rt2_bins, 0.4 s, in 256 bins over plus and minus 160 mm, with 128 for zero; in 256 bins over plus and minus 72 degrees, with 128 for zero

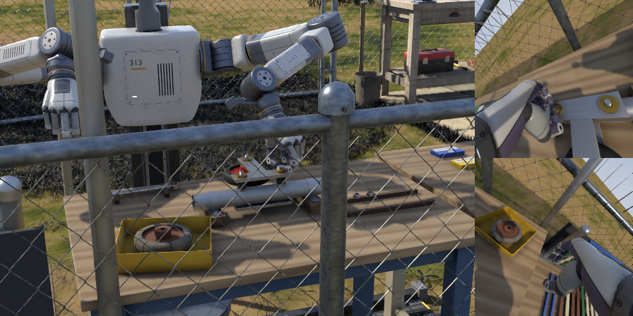R 609 -205 223, 0 0 -100, 100 0 0, 45, tips 15 17 124, 24 76 126, 6 77 125, -10 40 66, -21 39 59. L 575 278 101, 0 -1 -100, -87 -50 0, 10, tips 18 -29 106, 17 -65 108, 6 -43 74, -10 -40 66, -21 -39 59. Base. Camera 2090 -86 651, -94 16 -31, 17 98 -2

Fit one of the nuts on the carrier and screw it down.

0 128 128 128 128 128 128 137 128 128 128 128 128 128 128 128 128 128 128 128 128 128 128 127 126 128 128 128 218 227 128 128 128 128 128 128 128 128 128 128 128 128 128 128 128 128 128 128
